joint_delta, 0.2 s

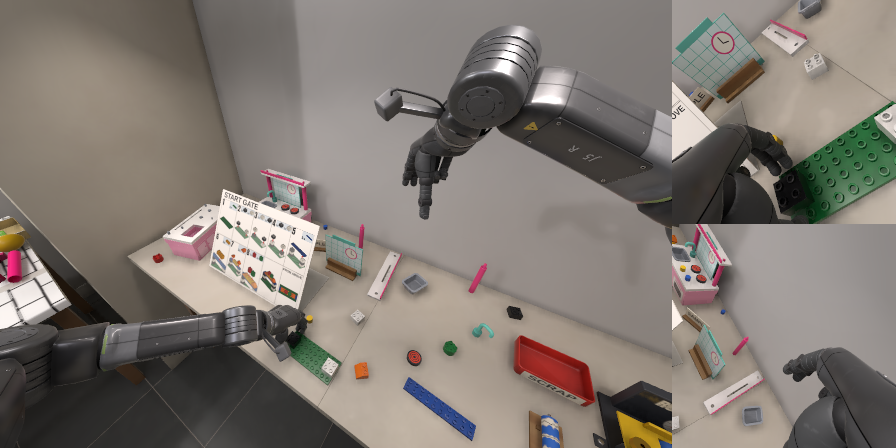R joints 106 38 -73 105 -106 97 -117, 477 -134 1258, 0 0 -100, 100 0 0, 96, tips 15 -12 123, 23 105 124, 6 106 125, -10 40 75, -21 37 74. L joints 57 49 -94 107 31 -40 50, 421 137 826, 0 -3 -100, -84 54 -1, 49, tips 15 -15 124, 24 -78 125, 7 -78 125, -10 -40 66, -21 -39 59. Torso joints 377. Base. Camera 80 3 1484, 80 3 -60, 3 -100 0

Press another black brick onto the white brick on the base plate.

Rt500500500i499500500m500500500r500500494l500501488 L500500500500500500500499t500500500i500500500m500500500r500500500l500500500 B500500500
